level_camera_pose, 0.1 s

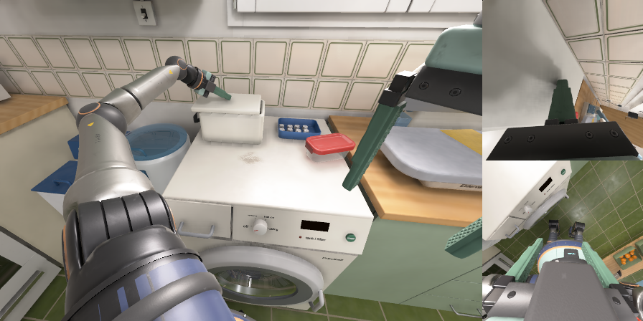R 154 145 106, 0 100 0, 62 0 -79, 80. L -55 269 729, 64 58 51, 45 -82 36, 0. Camera 439, 0 64 77, 100 0 0
R538536276500600500562500421080 L486567432564558551545418536000

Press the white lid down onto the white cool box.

R538536277 L488567432564558551545419537000
